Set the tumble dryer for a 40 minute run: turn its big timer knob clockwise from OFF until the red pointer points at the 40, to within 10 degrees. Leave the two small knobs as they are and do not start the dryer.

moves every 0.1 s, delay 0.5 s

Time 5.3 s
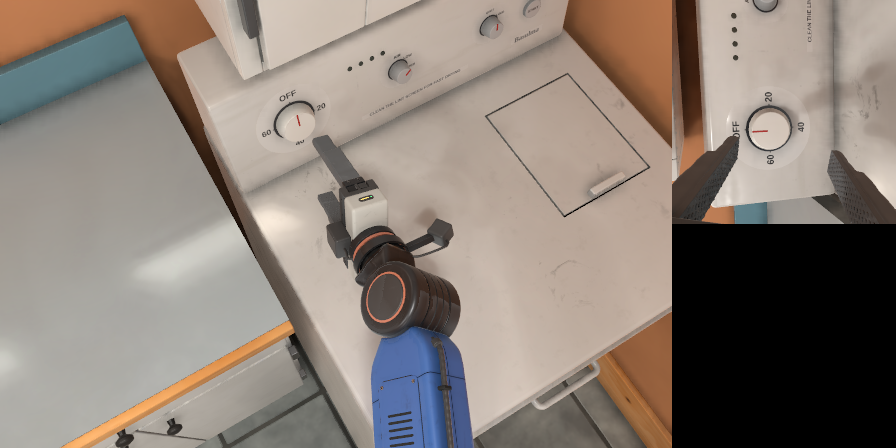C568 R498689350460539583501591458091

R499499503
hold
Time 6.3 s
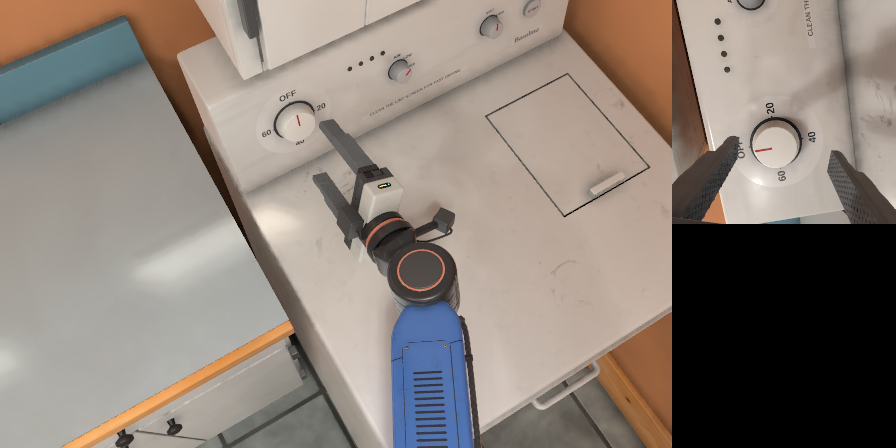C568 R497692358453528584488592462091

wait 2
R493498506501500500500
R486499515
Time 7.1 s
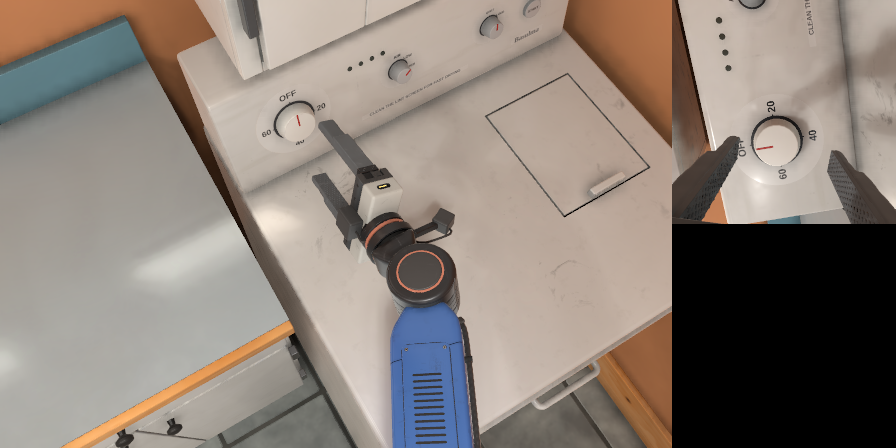C568 R496691358453528584488592462091

R491501513
R494500508
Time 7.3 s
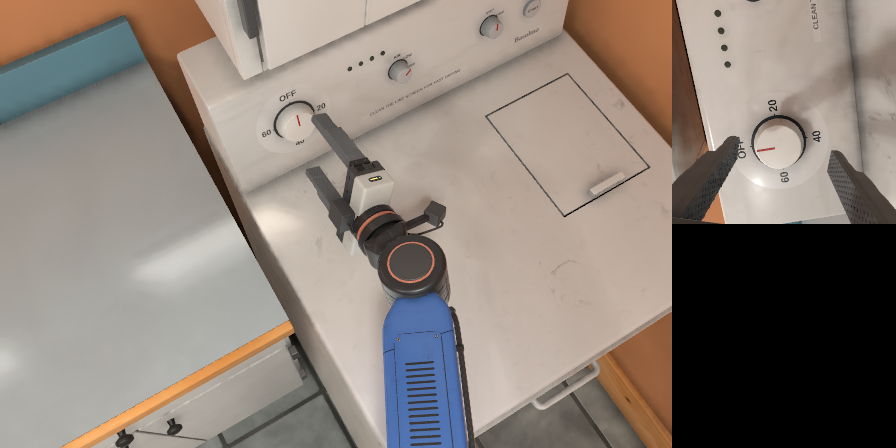C568 R492692363453527584487592463091

hold
R499498500
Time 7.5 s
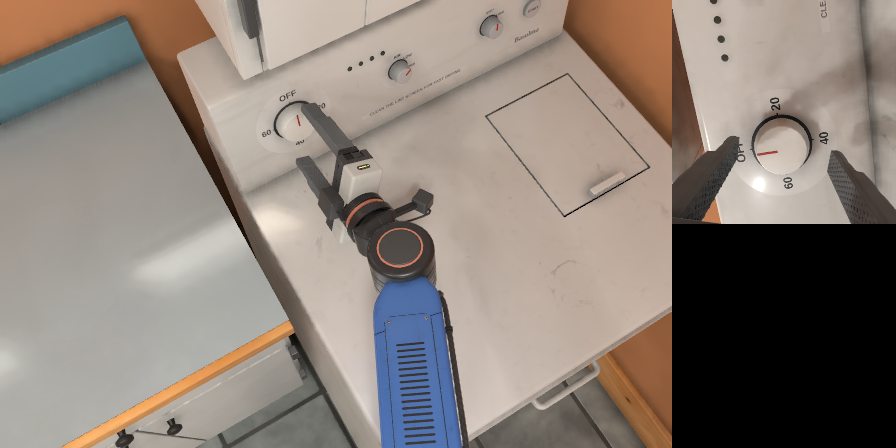C568 R489693368452527584487592463091

hold
R500498499500500500460
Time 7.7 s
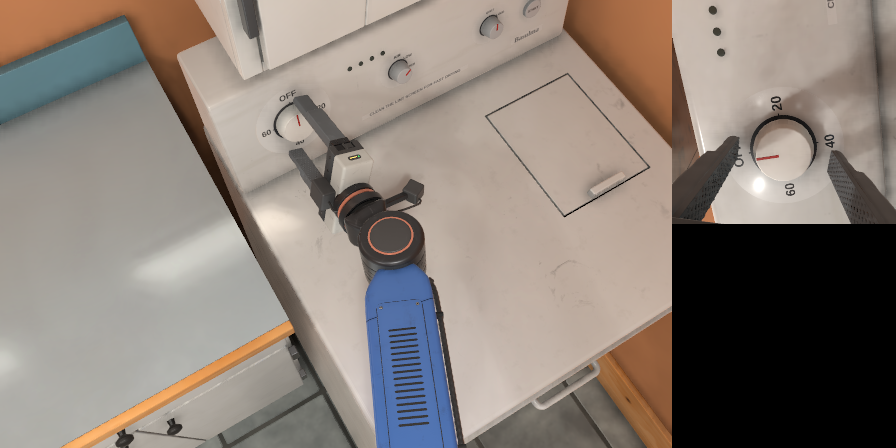C568 R487694371452526584487592464091

R500497498500500500460
R499497498500500500460
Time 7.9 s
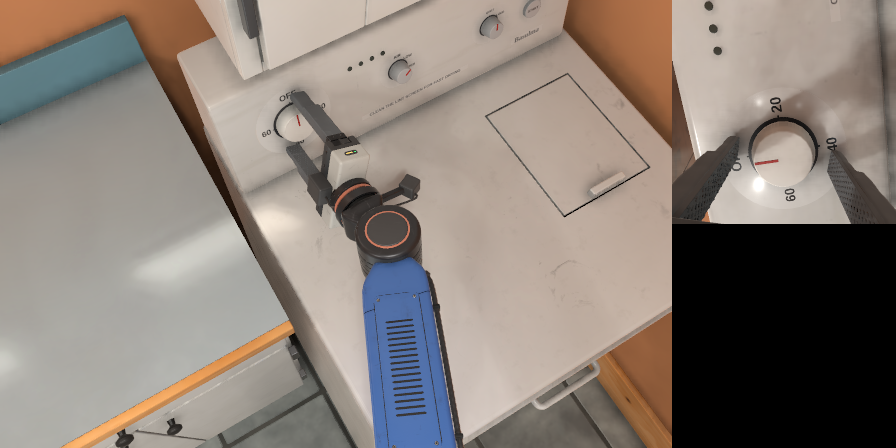C568 R486694372451526583488592464091

R499497498500500500460
R499498499500500500490
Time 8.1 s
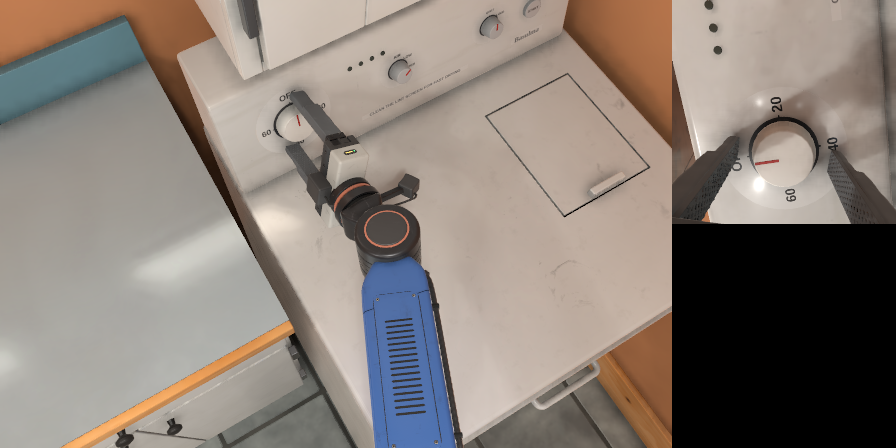C568 R486694372451526583487592464091

R499498499500500500490
R499498499500501502490
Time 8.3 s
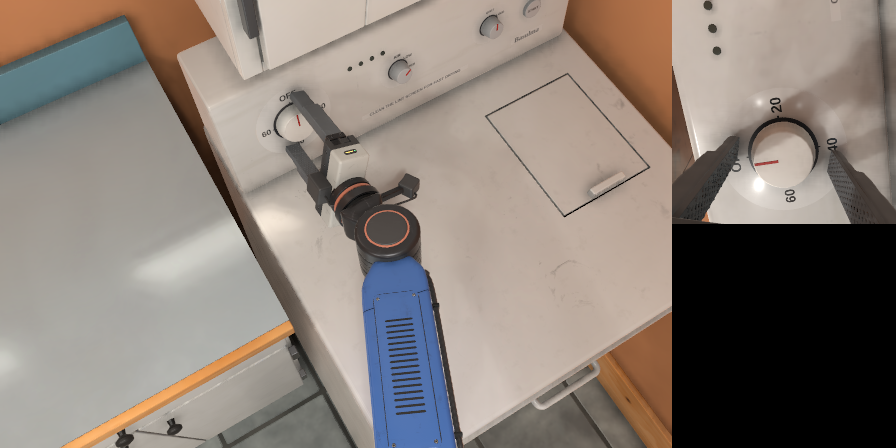C568 R486694372451526583487592464077

R499498499495503510500
R499498499489506520500
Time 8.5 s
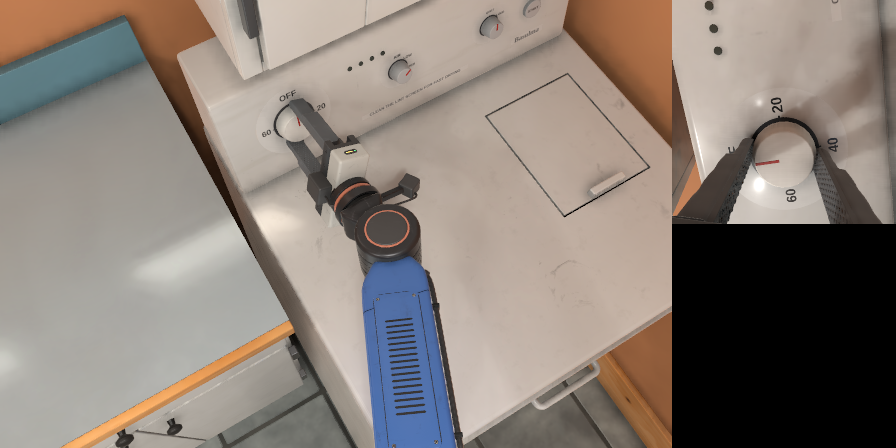C568 R486694372452526584487592464062

R499498499483510531500
R499498499478513539500
R499498499475514545500
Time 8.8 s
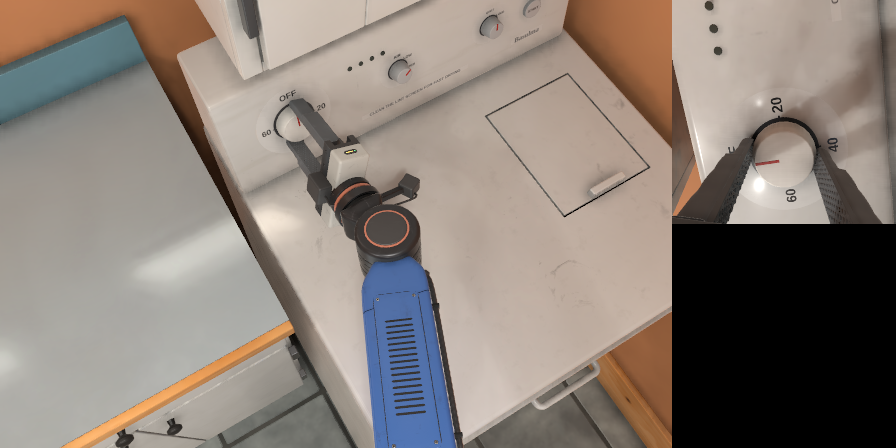C568 R486694372452526584487592464062

R499499499473515548500
R499499498473516549500
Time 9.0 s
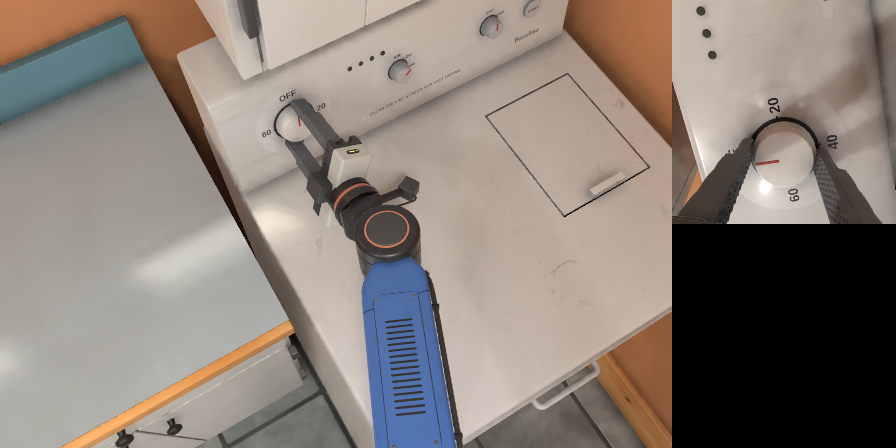C568 R486694372452526584474587458062

R499499498472516549500
R498499498472516549500
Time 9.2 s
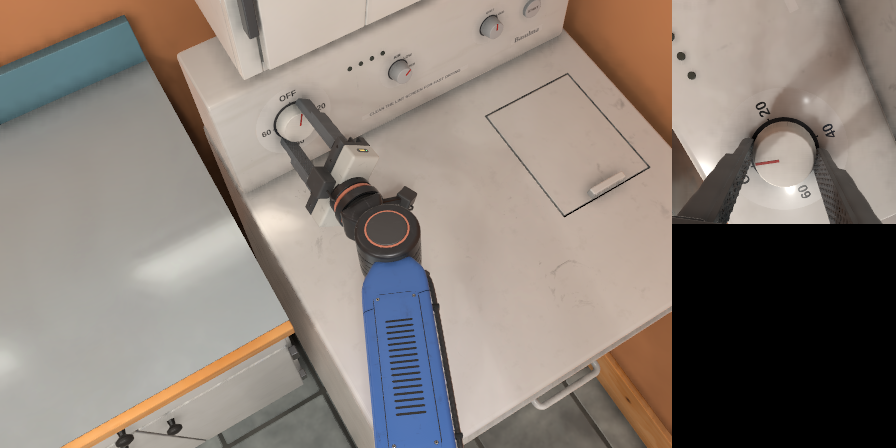C568 R486694372452526584449569449062

R498499498472516549500
R498499498472516549500
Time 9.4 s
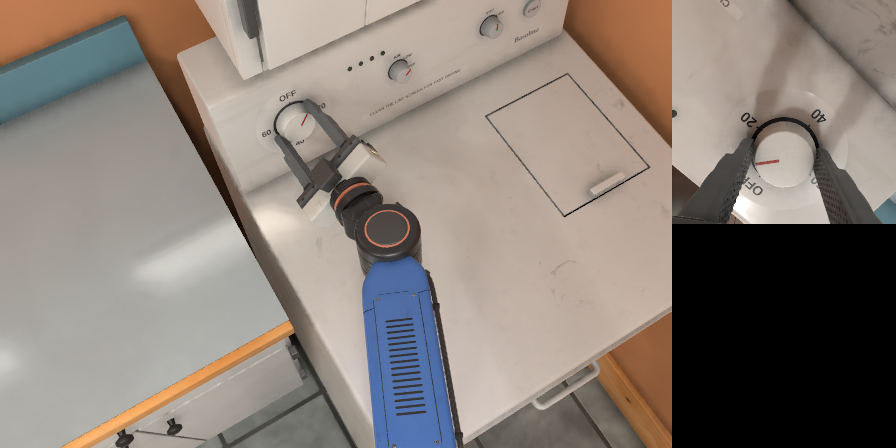C568 R486694372451526584426538445062

R498499498472516549500
R497499498472515549500
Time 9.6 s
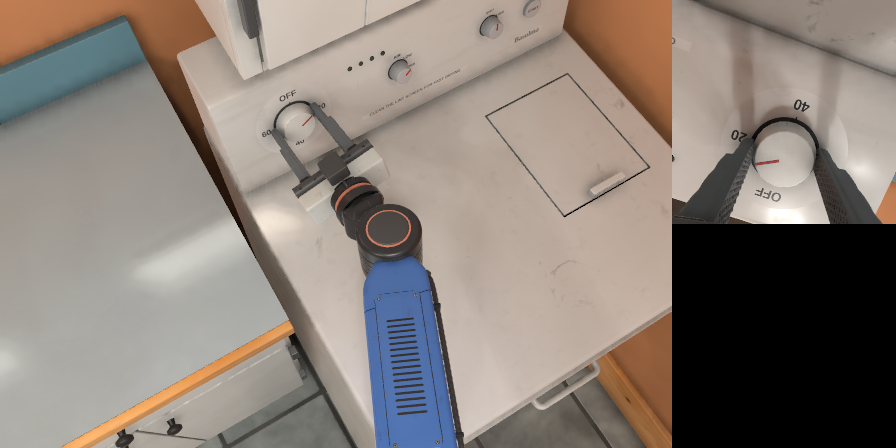C568 R486694372451525584413499450062

R497499498472515549500
R497499498474514547500
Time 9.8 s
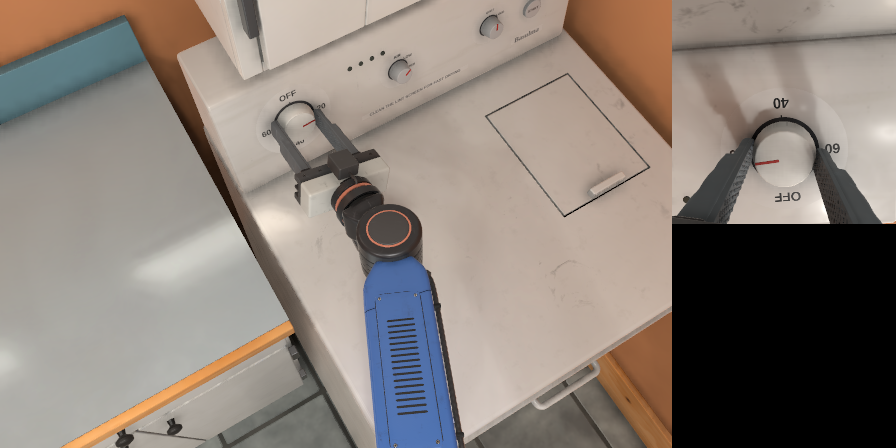C568 R486694372452525584416461463062

R497498498476512542500
R496498498481509534500
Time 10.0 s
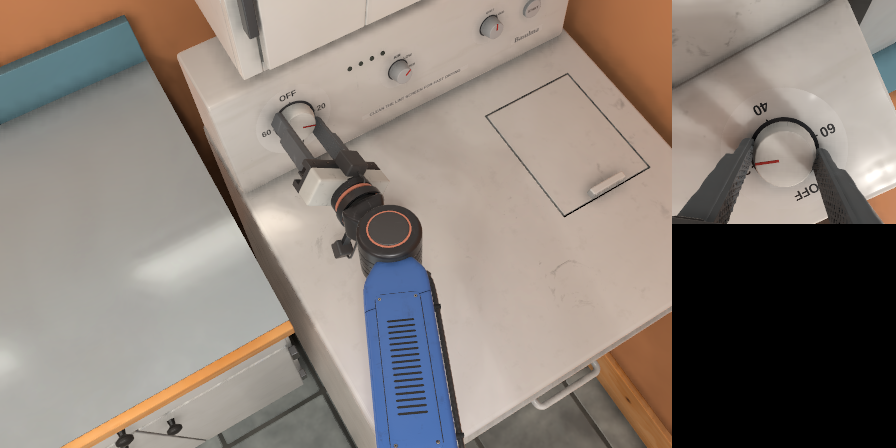C568 R487694372452525584427436478062

R496498498487506525500
R496498498493503514500
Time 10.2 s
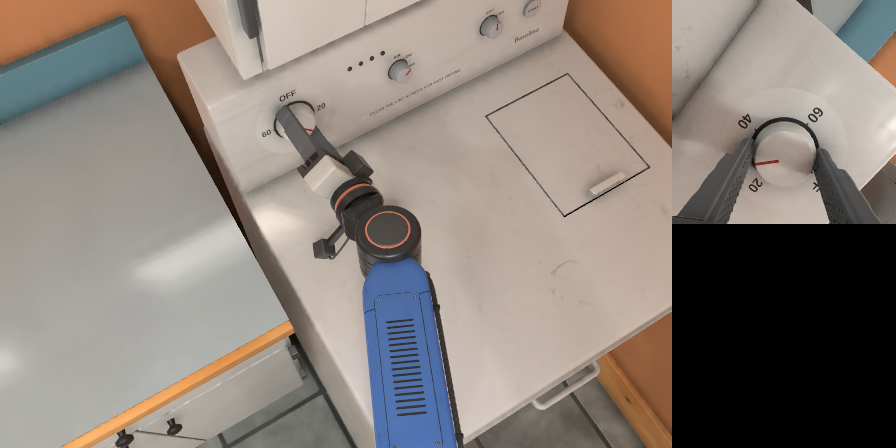C568 R487694372453526584460409505062

hold
hold
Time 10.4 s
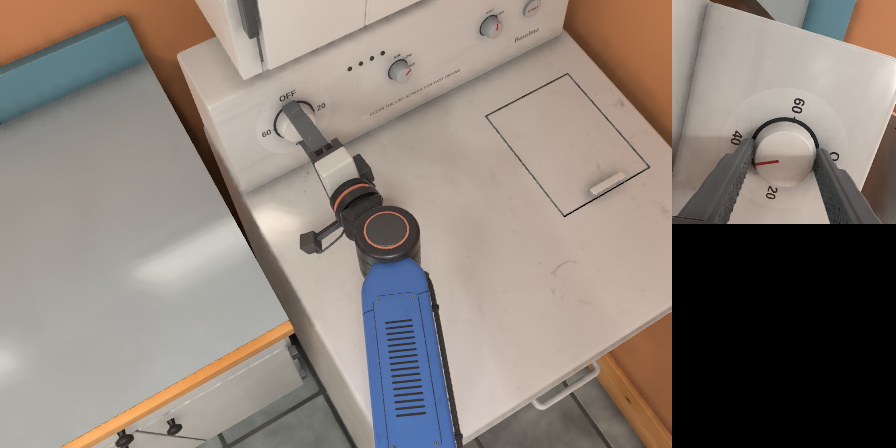C568 R487694372453526584490404524062

hold
R496497498500499500529
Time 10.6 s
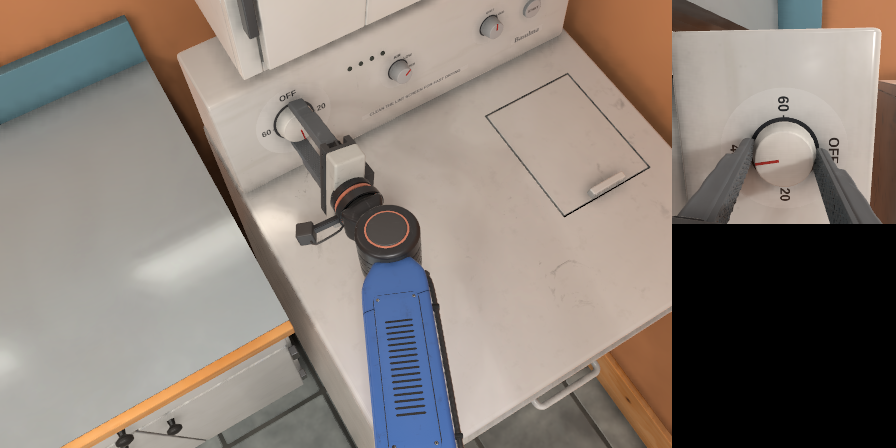C568 R487694372453526584505406533062

hold
hold
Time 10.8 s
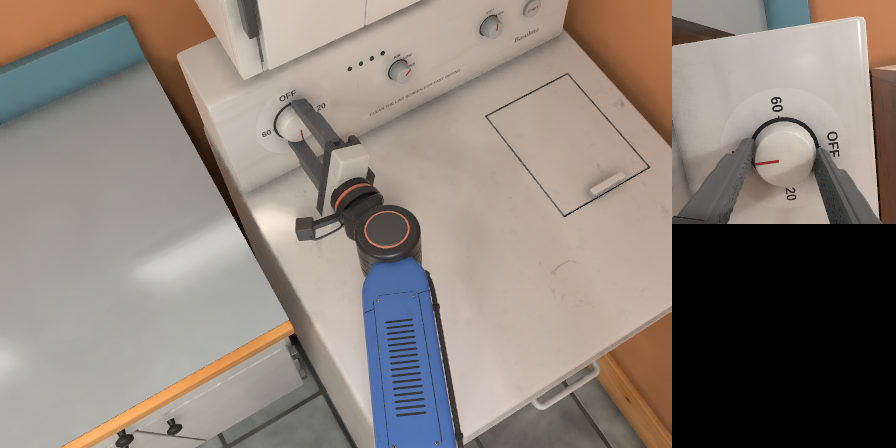C568 R487694372453526584513408536062

hold
R499498499
hold
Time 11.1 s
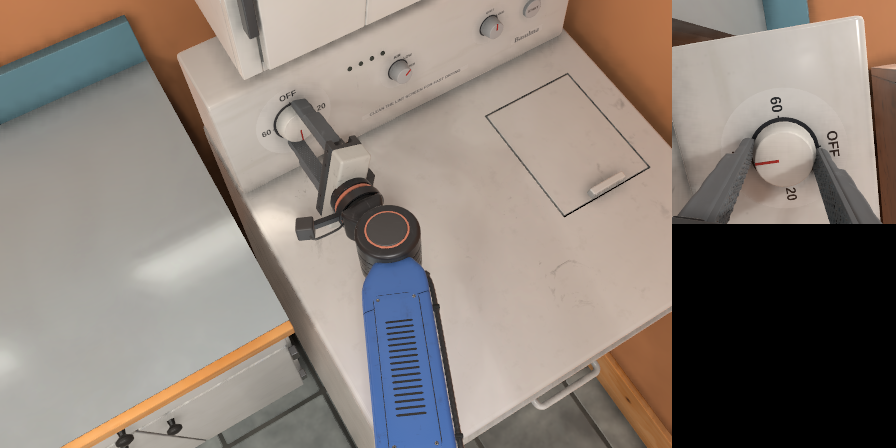C568 R487694372453526584513408536062

R503497495501500500537
R506494488
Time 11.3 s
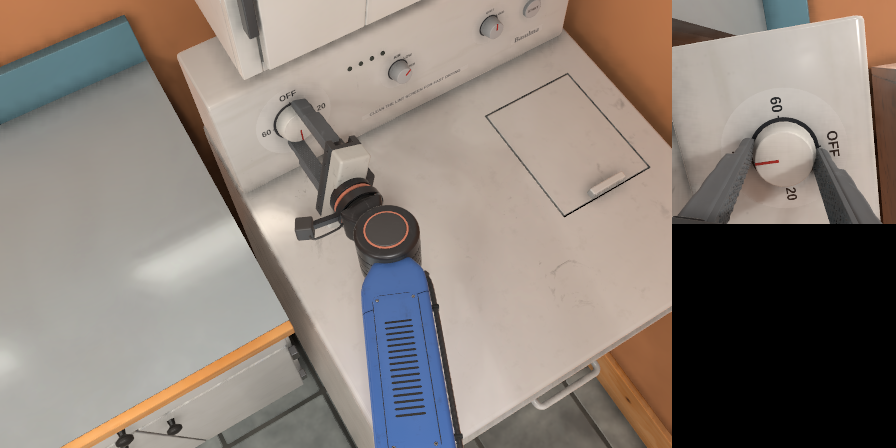C568 R487694372453526584514408537062

R512490477
R517488468
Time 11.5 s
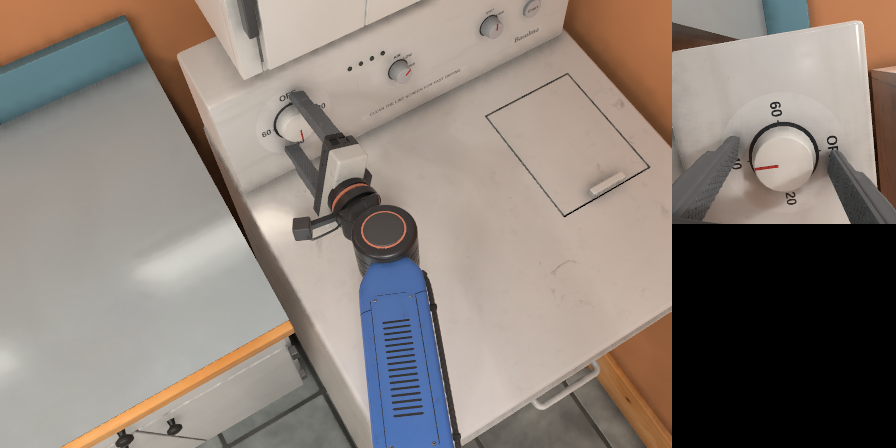C568 R486694372452526584513408537091

R521486461
R523486458
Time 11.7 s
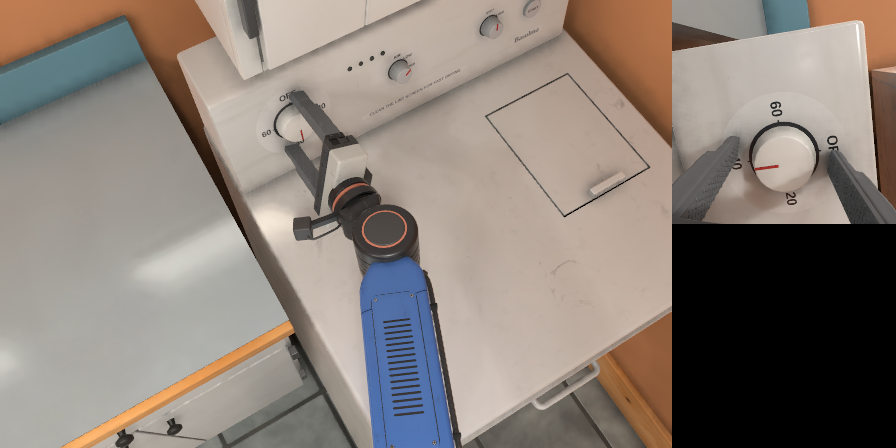C568 R486694372452526584513408537105

R522486459
R520487464
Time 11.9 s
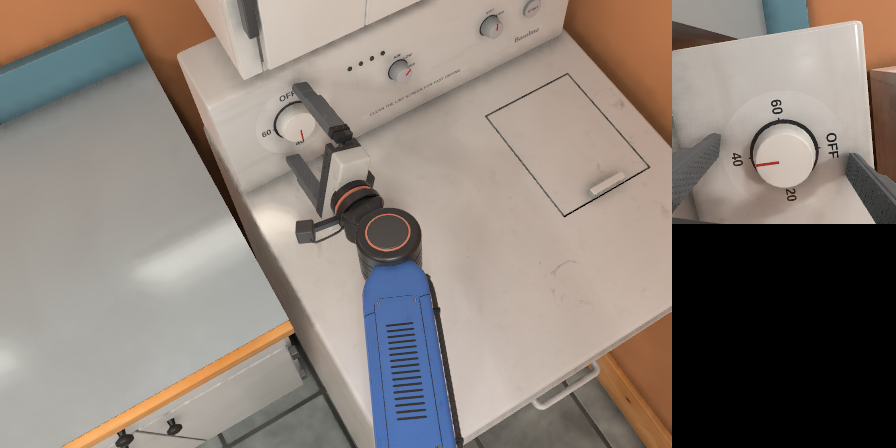C568 R487693369452526584513408536128

R515490473
R510493482
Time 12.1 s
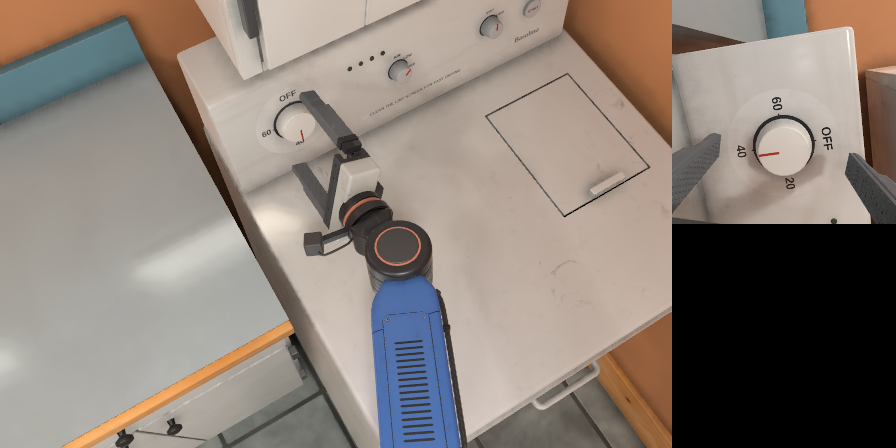C568 R490691364452525584513408536128

R505496489
hold
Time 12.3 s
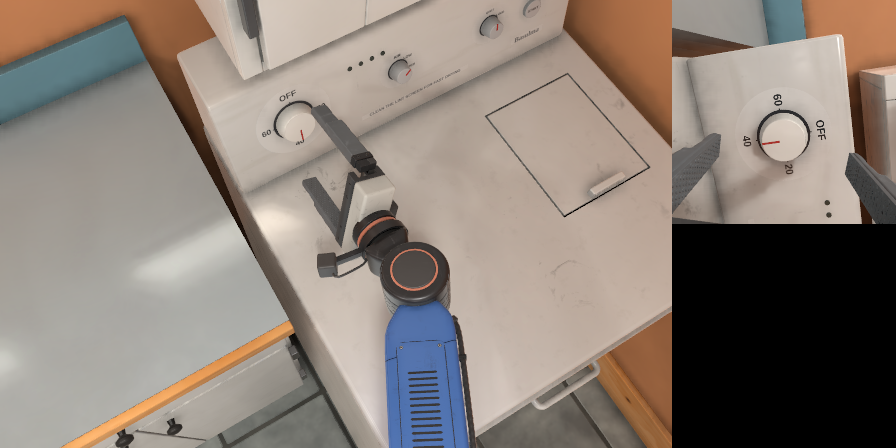C568 R496688354452525584513407536128

hold
hold
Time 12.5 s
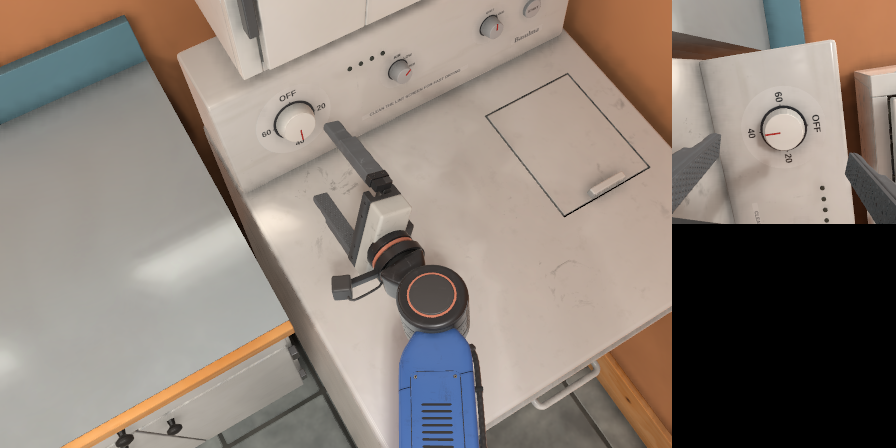C568 R499687349452525584513407536128

hold
hold
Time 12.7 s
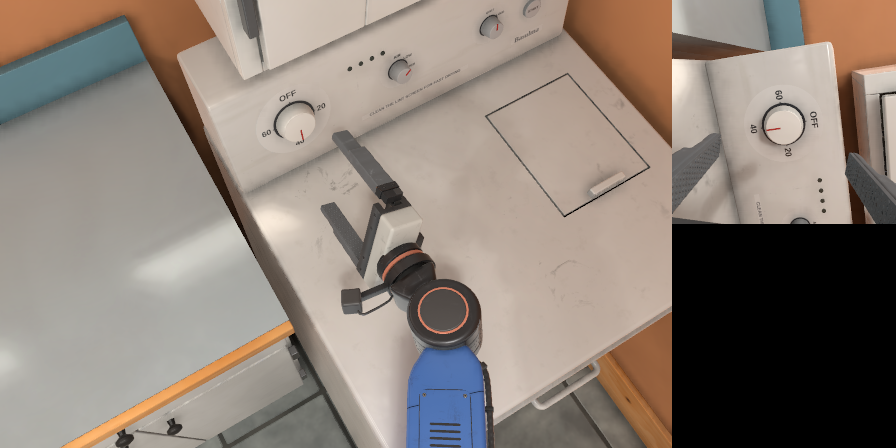C568 R502685344452526584513408536128

R501497499
hold
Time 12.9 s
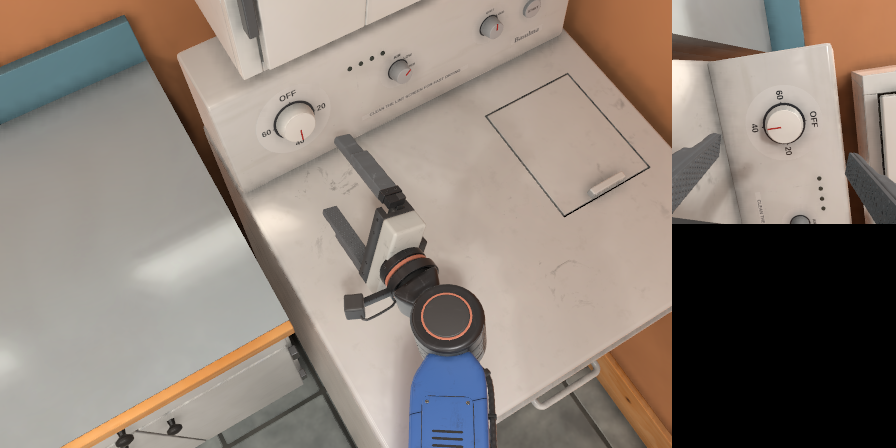C568 R502685344452526584513408536128

hold
hold
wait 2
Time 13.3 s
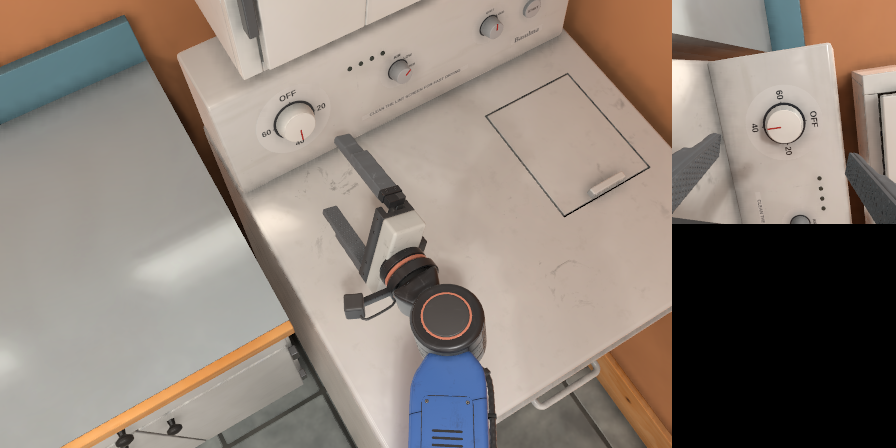C568 R502685344452526584513408536128

hold
hold
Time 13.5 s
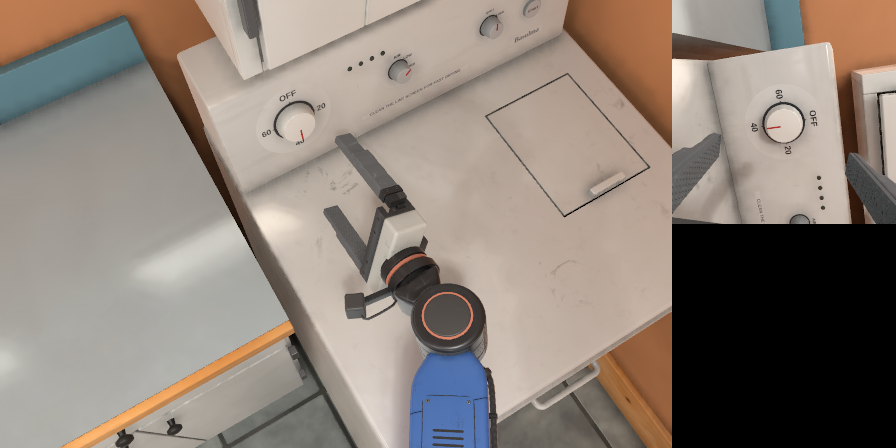C568 R503685344452526584513408536128

hold
hold
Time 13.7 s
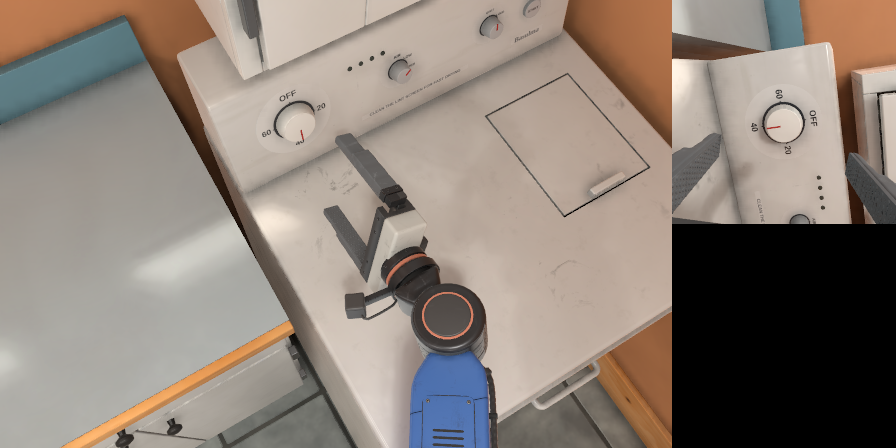C568 R503685344452526584513408536128

hold
hold
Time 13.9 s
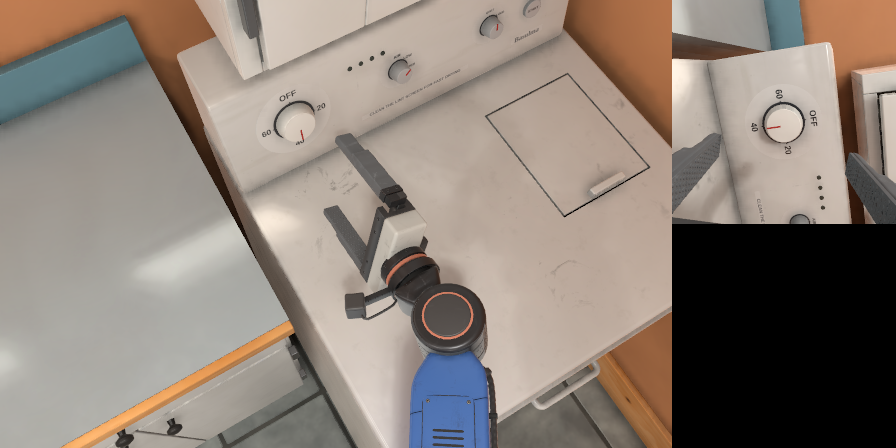C568 R503685344452526584513408536128

hold
hold
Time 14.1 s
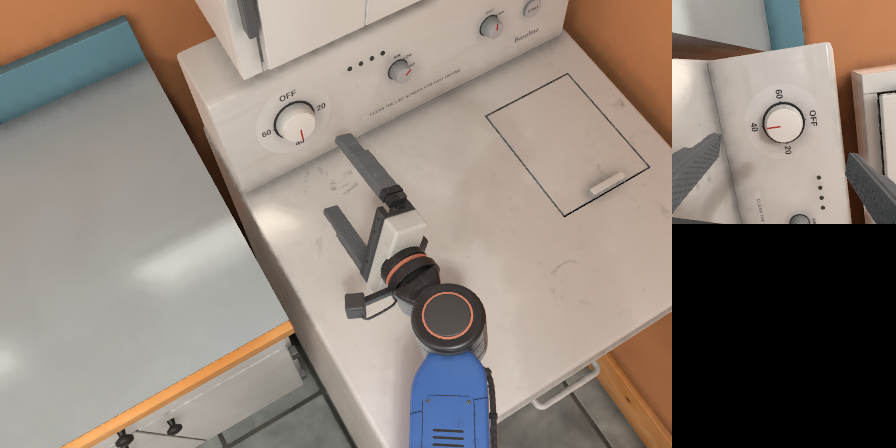C568 R503685344452526584513408536128

hold
hold
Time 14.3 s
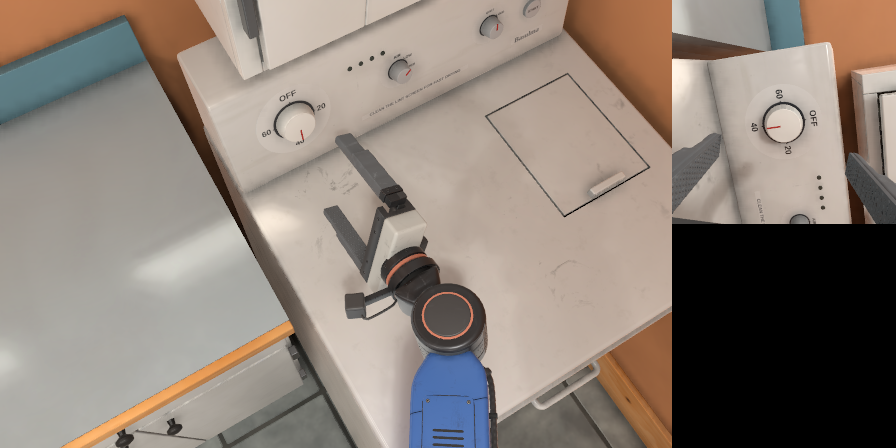C568 R503685344452526584513408536128

hold
hold
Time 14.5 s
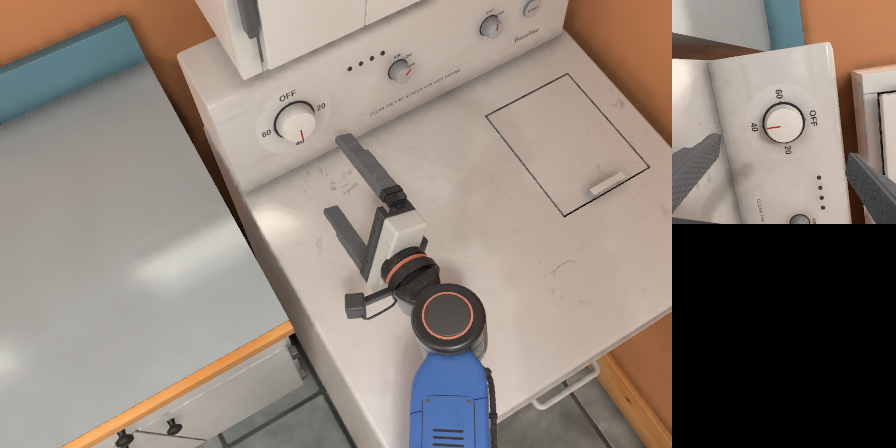C568 R503685344452526584513408536128

hold
hold
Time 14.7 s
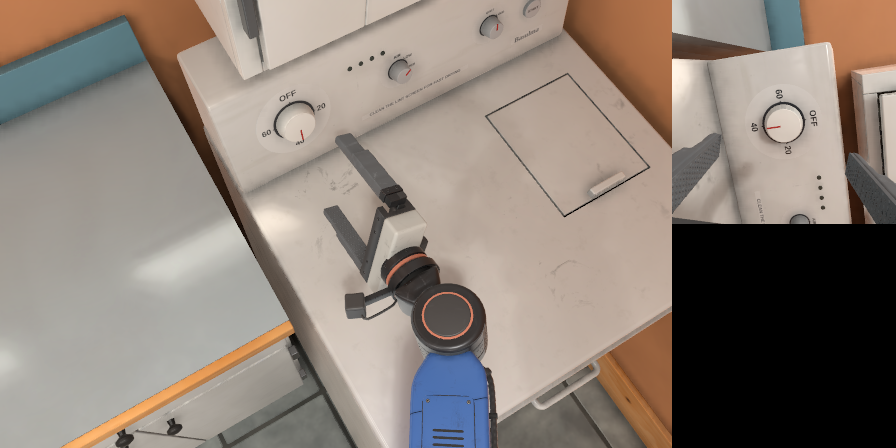C568 R503685344452526584513408536128

done
